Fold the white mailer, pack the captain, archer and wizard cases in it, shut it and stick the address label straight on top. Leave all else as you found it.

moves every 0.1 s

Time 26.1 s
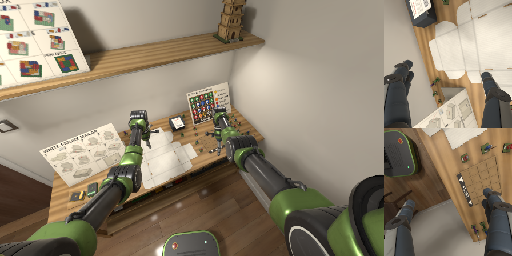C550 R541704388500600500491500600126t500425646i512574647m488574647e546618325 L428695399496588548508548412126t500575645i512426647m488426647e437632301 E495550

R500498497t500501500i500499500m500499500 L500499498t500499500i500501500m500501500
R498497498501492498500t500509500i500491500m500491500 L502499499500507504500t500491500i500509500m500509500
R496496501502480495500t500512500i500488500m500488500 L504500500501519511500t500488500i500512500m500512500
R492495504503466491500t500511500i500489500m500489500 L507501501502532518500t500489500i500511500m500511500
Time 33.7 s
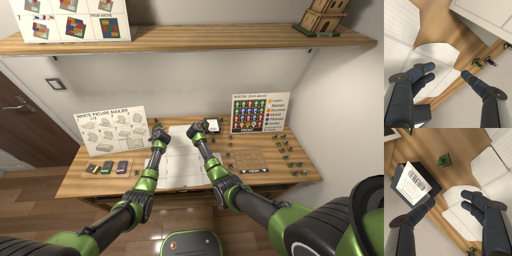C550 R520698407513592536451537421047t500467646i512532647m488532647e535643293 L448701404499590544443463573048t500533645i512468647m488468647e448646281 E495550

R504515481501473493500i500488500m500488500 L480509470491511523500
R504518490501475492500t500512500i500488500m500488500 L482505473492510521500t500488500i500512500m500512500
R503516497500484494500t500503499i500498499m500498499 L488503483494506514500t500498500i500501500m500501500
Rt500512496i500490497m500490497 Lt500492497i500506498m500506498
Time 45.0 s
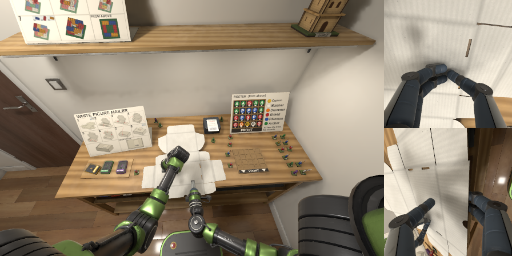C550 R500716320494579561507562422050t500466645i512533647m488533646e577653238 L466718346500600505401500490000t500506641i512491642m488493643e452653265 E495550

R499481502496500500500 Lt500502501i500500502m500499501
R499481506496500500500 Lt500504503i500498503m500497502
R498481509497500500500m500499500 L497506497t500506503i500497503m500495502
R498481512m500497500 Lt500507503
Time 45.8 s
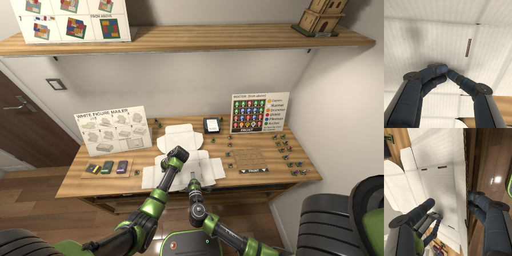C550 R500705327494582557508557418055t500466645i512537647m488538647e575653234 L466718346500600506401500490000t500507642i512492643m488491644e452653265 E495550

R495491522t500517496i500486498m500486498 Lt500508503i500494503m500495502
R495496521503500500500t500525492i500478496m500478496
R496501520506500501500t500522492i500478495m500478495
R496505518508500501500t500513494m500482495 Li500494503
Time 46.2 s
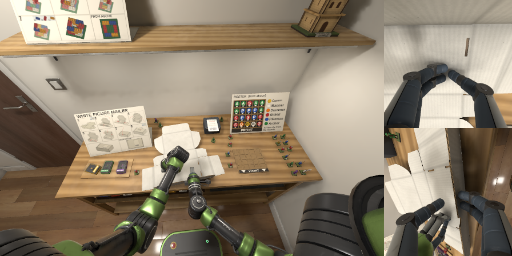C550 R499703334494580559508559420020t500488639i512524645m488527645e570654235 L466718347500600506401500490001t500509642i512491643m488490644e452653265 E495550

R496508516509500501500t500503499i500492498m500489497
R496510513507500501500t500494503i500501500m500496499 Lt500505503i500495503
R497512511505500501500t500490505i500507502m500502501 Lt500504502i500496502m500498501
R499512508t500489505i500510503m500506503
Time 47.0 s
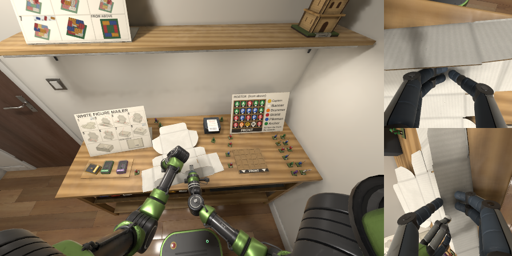C550 R498708341493574566507567426021t500482644i512520645m488520644e567655237 L466717347500600506400500490002t500509643i512491644m488489645e452653265 E495550

R500504500t500502500m500501502 Lt500506502
Ri500499500m500500501
R500503499t500503499
R501496492498500499500t500504499i500498500m500500501
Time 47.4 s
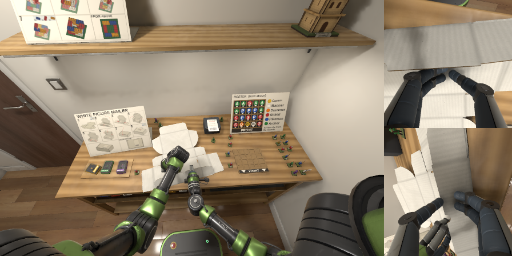C550 R498708341493574566507567426019t500483644i512520645m488519645e567655237 L466717347500600506400500490002t500510643i512491644m488489645e452653265 E495550

R502488482494500499500t500504499i500497500m500499501
R503485474489500499500t500505499i500497500m500498500
R503487470485500498500t500505499i500496500m500497500
R502492468485500498500t500505498i500496499m500496499
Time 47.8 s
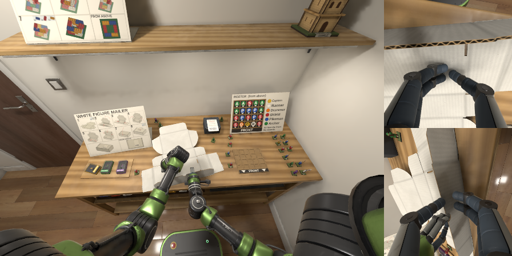C550 R499704333494581558508558419013t500487643i512516645m488518645e571654235 L466717347500600506400500490002t500510643i512491644m488489645e452653265 E495550

R501496467486500498500t500494502i500502501m500501501
R504486474490500499500t500495502i500503501
R508470486t500501500i500499500m500499500
R510465509499500500500t500499501i500498501m500498501
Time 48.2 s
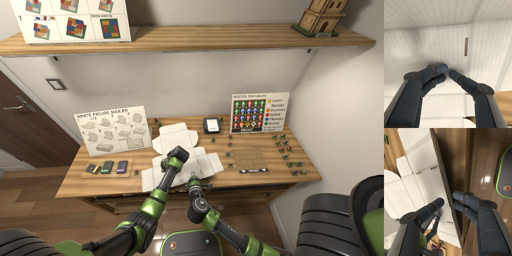C550 R501698324495588547508547412015t500485644i512517646m488518646e576653233 L466717346500600506400500490002t500510643i512491644m488489645e452653265 E495550

R510474533501500500500t500506498i500495499m500494499
R507492551503500500500t500497502i500502501m500501501
R504509558505500500500t500502500i500498500m500498500
R499528547t500496502i500501501m500501501 L499500496
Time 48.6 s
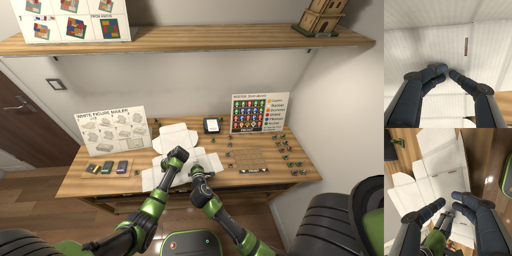C550 R504694339495587549508549413012t500486645i512515646m488515646e567655234 L466717347500600506400500490002t500510643i512491644m488489645e452653265 E495550

R495543530503500500500 L499489496t500505503
R492549512502500500500 L495477501t500507503i500492503m500493502
R491548501503500500500 L489466509t500513502i500486502m500487501
R491539497 L482459518503501497500t500520500i500480500m500480500
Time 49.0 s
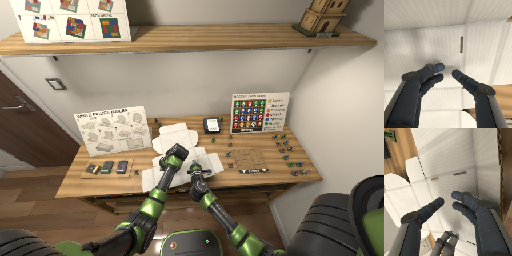C550 R502709347495585552508552415014t500484646i512515646m488515647e562656238 L464711347500600505400500490018t500518646i512483647m488483647e452653264 E495550

R493529496 L476456526505503492500t500519500i500481500m500482500
R496517497 L473457535507504489500
R498508498 L472462543509504488500
L473468549509504488500
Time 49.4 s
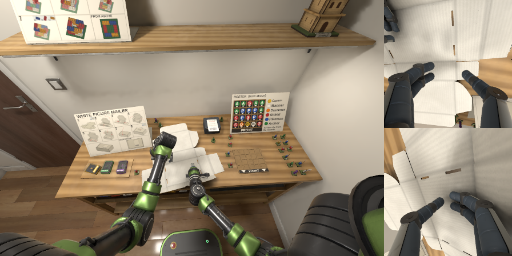C550 R500716346495585553508553416010t500484646i512511645m488511645e561656240 L456696359512598513401513495053t500536646i512465647m488466647e449652270 E495550

Ri500505502m500506502 L474473552509504488500
Ri500507503 L477476555509504488500
Ri500508503m500508503 L480480556510504488500
R499504500i500509504m500509504 L486486559510504488500
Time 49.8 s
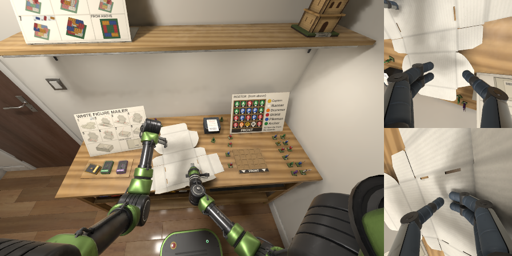C550 R500717346495585553508553416009t500484646i512510645m488510645e560656240 L448687379528593522404528502054t500537646i512465647m488465647e444647282 E495550

Rm500510504 L493493561510504487500
Ri500510504m500511504 L500500562510503487500
Ri500511504m500511504 L505507562510503487500
Ri500512504m500512504 L510520553508503490500
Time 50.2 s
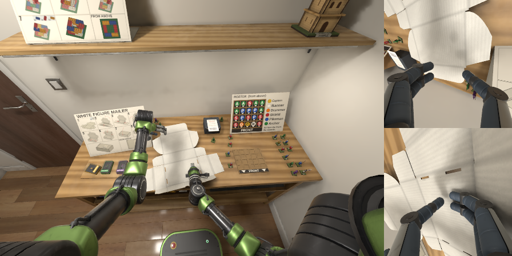C550 R500716346495585553508553416010t500484646i512511645m488511645e560656240 L447686402544585530410543511054t500537646i512465647m488465647e441637297 E495550

Rm500513504 L512536542506502493500
Ri500513504m500513504 L513543525
Ri500513504m500514504 L511540511
Ri500514504m500514504 L508527502
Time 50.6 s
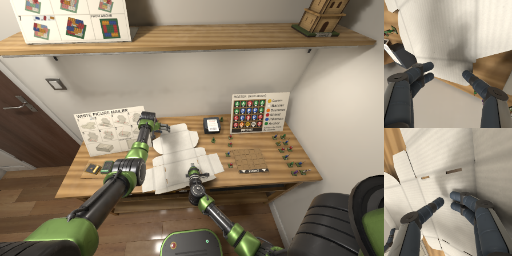C550 R500716346495585553508553416011t500484646i512512645m488512646e560656240 L451699414550580533413548515054t500537646i512465647m488465647e441627308 E495550

Rm500515504
Ri500515505
Rm500516505
Ri500515505
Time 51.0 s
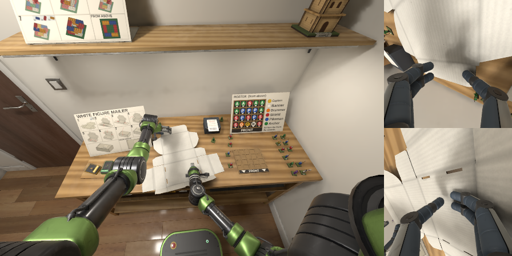C550 R500716346495585553508553416012t500484646i512513646m488513646e560656240 L452702414549580534413547515054t500537646i512465647m488465647e441627309 E495550

Ri500516505m500516505
Rm500517504
Ri500516504
Rm500517504 L499501499
Ri500516504
Ri500517504m500518504
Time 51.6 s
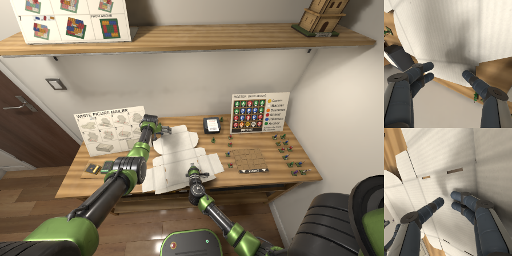C550 R500716346495585553508553416013t500484646i512514646m488514646e560656240 L452702414549580534413547515054t500537646i512465647m488465647e441627309 E495550

hold
hold
Ri500517504m500518504 L504508493505500501500
Rm500519504 L508516486510500502500
Ri500518504 L510525482512500503500
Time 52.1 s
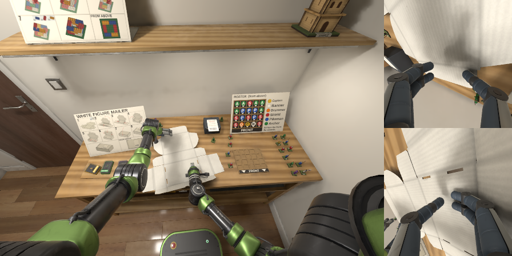C550 R500716346495585553508553416013t500484646i512514646m488514646e560656240 L454706411548578539412545518054t500537646i512465647m488465647e442632304 E495550

L509526484511500503500
R500506498 L506526488508500502500
R500506499 L504524491t500495499
R500506499 L503516494502500500500t500493499
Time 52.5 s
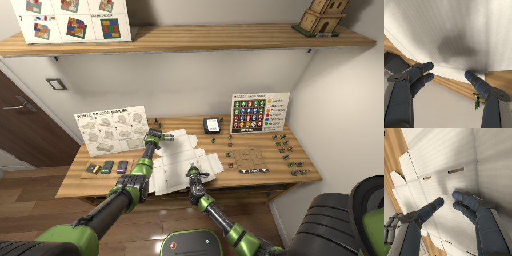C550 R500715347495585553509553416016t500484646i512516647m488517647e561656240 L455713409546575548411540523058t500540645i512465647m488465647e444638296 E495550

L504511495t500493499
R501506497500502501500i500515504 L509509496t500493500
R502506495500504501500m500515504 L515509498t500493500
R504506492500506500500i500514504 L522508499t500493500
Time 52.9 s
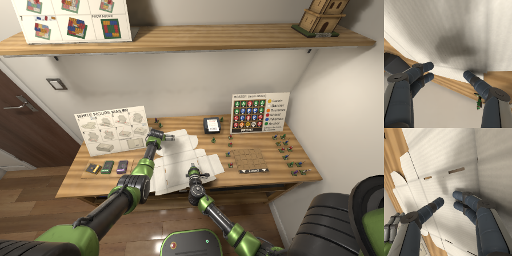C550 R501715346496584553506554416016t500484646i512517647m488518647e561656241 L458714410545575549411538523056t500538645i512465647m488465647e445639296 E495550

R504507491500508500500i500513503m500513503 L526508500t500493500
R505507491500508500500 L528508500
R504507491499508500500i500512503m500512503 L528508500
R504507493499508500500i500511503m500511503 L526508500t500493501
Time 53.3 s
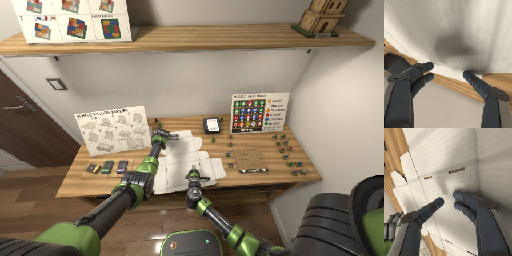C550 R502715343502585553498553415017t500484646i512518648m488518647e562656241 L466714411544575549410538523055t500537645i512465647m488465647e448637299 E495550

R503508494500507501500 L523508499
Ri500510502m500510503 L516508498
Ri500509502m500509503 Lt500493500
R501507500m500509503
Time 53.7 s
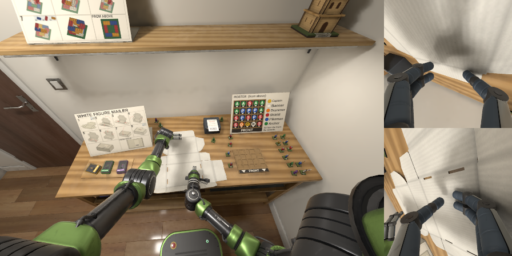C550 R503715341503585553494553416016t500484646i512517647m488517647e562656242 L469714412544575549410538523055t500537646i512465647m488465647e450635300 E495550

Ri500509502m500509503
R501507501m500509503
R501506501i500508503m500508503
R501502502
R501498503500499500500m500507503
R499498507500490500500i500507502
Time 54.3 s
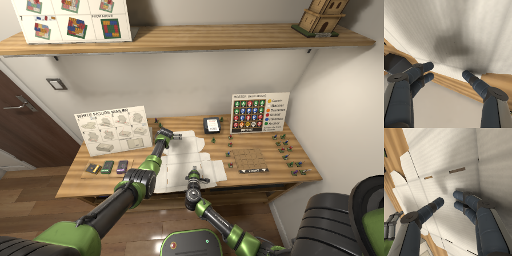C550 R503714341503585553494553415018t500484646i512519648m488519648e562656241 L470714411545575549411538523052t500534645i512465647m488465647e450635300 E495550

R497500511500482499500i500504501m500504501
R497502512500484500500i500502500m500502500 Lt500499500
R498505511i500500499m500501500 L502504495t500501501
R499509508i500499500m500499500 L499497495496499498500t500502501
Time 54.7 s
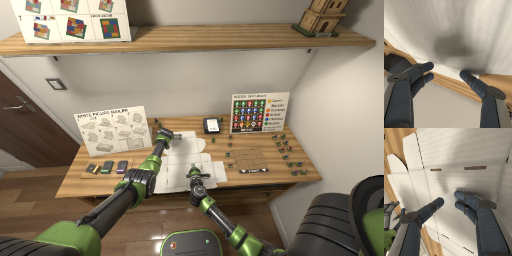C550 R501714345494585552509553415019t500484646i512520648m488520648e562656239 L470714411545575548411539523049t500532645i512465647m488465647e450635300 E495550

R500511504501499500500i500499500m500499500 L494488496493499497500
R501510501i500500501 L485478500491498496500t500502500
Ri500502501m500503501 L476470505491498496500t500503500
R501507500 L470474510490498496500
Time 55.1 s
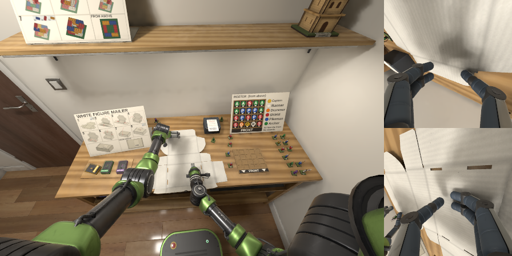C550 R501716346494585553509553416011t500484646i512513646m488512646e561656239 L466708411547577543412544518052t500534646i512465647m488465647e447634301 E495550

Ri500506502m500506502 L468482513490499496500
Rm500507503 L471493510492499497500
Ri500508503m500508503 L477501504495499498500
Rm500509503 L487504499
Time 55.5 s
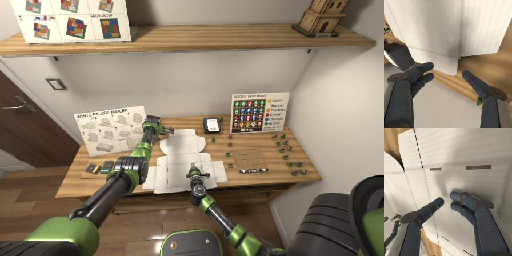C550 R501716345494585553509553416011t500484646i512512645m488512645e561656239 L455704414550579535414549512054t500536646i512465647m488465647e443626309 E495550

Ri500509504m500510503 L494502499499500500500
Ri500510504
Rm500511504 L500499500
Ri500511504m500512504
hold
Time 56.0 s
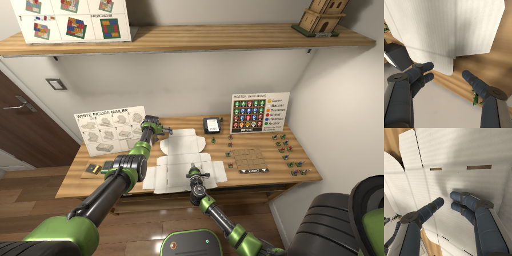C550 R501716346494585553509553416011t500484646i512512645m488512646e561656239 L454704414550580535414549511054t500536646i512465647m488465647e442625310 E495550

Ri500512504m500512504 L501503499502500500500
Rm500513504 L507516499511500501500
Ri500512504 L514529498519500501500
Ri500513505m500514504 L519527497517500501500
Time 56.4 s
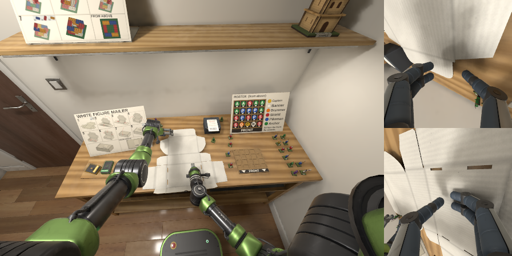C550 R501716346494585553509553416012t500484646i512513646m488513646e561656239 L456709414549576543413547516054t500536646i512465647m488465647e443630305 E495550

L520514499
Ri500514505m500514504 L523504502504500500500
R501507500m500515504 L525501502
L522499502
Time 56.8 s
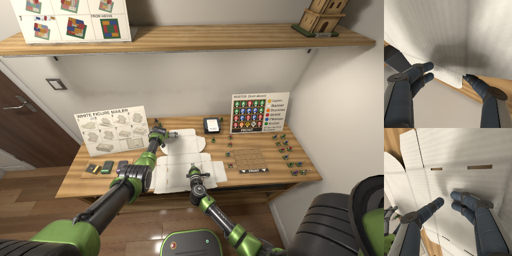C550 R501716346494585553509553416012t500484646i512513646m488513646e561656239 L464713414549572549413545521054t500536646i512465647m488465647e447632304 E495550

Ri500514504 L518497501
Rm500515504 L511485499
Ri500515504 L508471496499501501500t500499499
Rm500516504 L505454490499505504500t500498499
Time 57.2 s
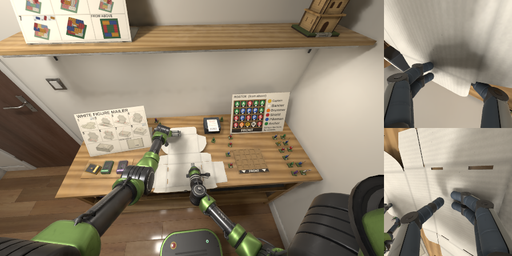C550 R501716346494585553509553416013t500484646i512514646m488514646e561656239 L469708414549572549413545521056t500538646i512464647m488465647e449634301 E495550

L504443484499510507500
Ri500515504 L503438477499515509500t500497500
Ri500516504m500517504 L502439471499518510500
L502443462500519509500t500498500
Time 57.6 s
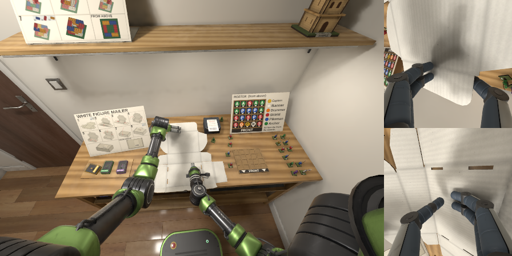C550 R501716346494584553509554416013t500484646i512514646m488514646e561656239 L470688407548578541413536534055t500537645i512464647m488465647e448641292 E495550

L503447455501520509500
Rm500517504 L503453447503520509500
Ri500516504 L503458441507520510500
Rm500518504 L503466436509520510500
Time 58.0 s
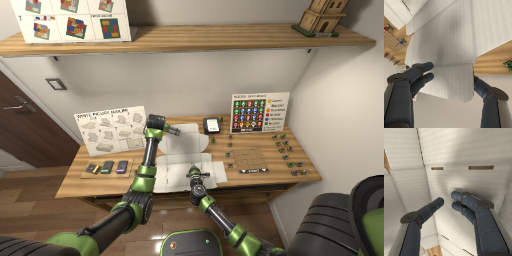C550 R501716346494584553509553416013t500484646i512514646m488514646e561656239 L471670389547582533420524555054t500536645i512464647m488465647e447648280 E495550

L503472433510520509500
Ri500517504 L503479430510520509500
L502485428510520509500
L502493427511520509500
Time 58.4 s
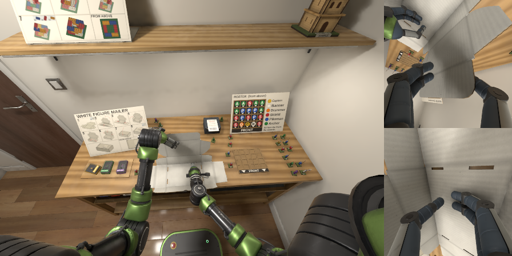C550 R501716346494584553509554416013t500484646i512515646m488514646e561656239 L471662365546583533434507575054t500536645i512464647m488465647e445655258 E495550

Rm500518504 L502500428511520509500
L502508428511520509500
Ri500517505 L501514430510520509500t500500499
L500522432510520509500t500500499
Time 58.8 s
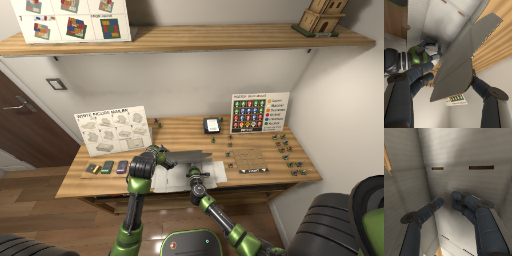C550 R501716347494584553509554416013t500484646i512515646m488514646e561656240 L472664339544584533455488589054t500536645i512464647m488465647e440656229 E495550

L500525438510518509500t500499500
Rm500518504 L500519458507512506500
L500510480t500499501
Ri500518504m500519504 L500503495
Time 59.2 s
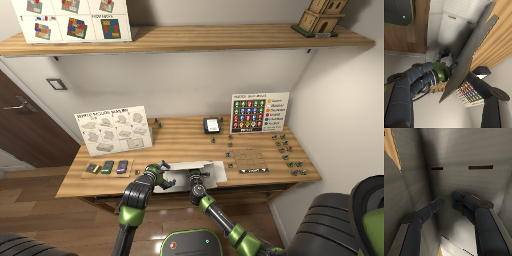C550 R501716347494584554510554416012t500485645i512514647m488514646e561656240 L472670323542584534472476593056t500538646i512464647m488465647e434651207 E495550

L500500502
L498490514497496498500t500497500
Rt500498500 L494481528495491495500t500496500
Ri500518504 L486476542492487493500
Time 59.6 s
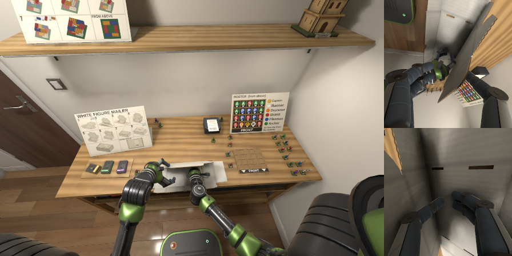C550 R501716347494584554510554416014t500484646i512515647m488515647e561656240 L471668327543584534467480592055t500537646i512464647m488465647e436653212 E495550

Ri500518504 L478478549491485493500
L468483546492486494500
Rt500501500 L460490538492488495500t500503499i500497500m500496500
L462505529487487495500t500513499i500489500m500488500
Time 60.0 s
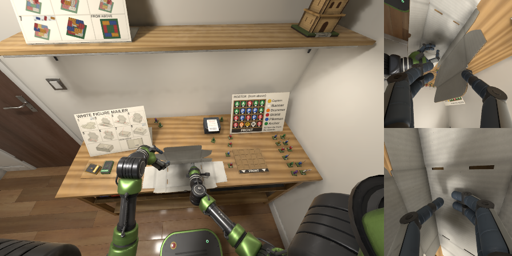C550 R500715346494584553509554416015t500483645i512515647m488516647e561656240 L461661342545584532451493587054t500535646i512464647m488465647e442657233 E495550

L471521524481485494500t500516500i500486500m500485500
L485538521474480495500
L497549520470475496500
L514553515470471500500
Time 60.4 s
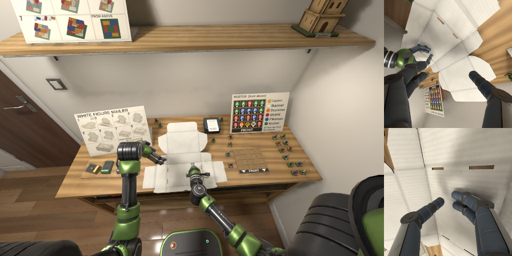C550 R501715347494584553509554416014t500484645i512515647m488516647e561656240 L454673350545588517433520571082t500550646i512451647m488451647e442657250 E495550

Rm500517504 L527552511473468505500
L536550507477467511500
L539549505480467515500
L538551504484467519500
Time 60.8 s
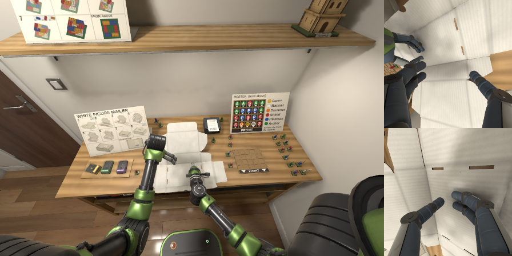C550 R501715346494584553509554416014t500484645i512515647m488516647e561656240 L465692353531595505409529530084t500551646i512450647m488450647e447654263 E495550

Ri500517503 L533552504488469522500
L525546503493474522500
L516535501497481519500
L508521500499489512500
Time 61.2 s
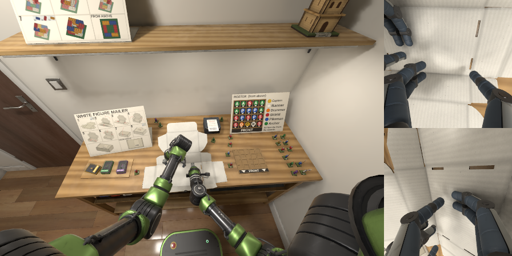C550 R500715346493584553509554416014t500484645i512515646m488516647e561656239 L474709354504600500400504495084t500551646i512450647m488450647e456649275 E495550

hold
Rm500516504
Ri500517504 L499500499
hold
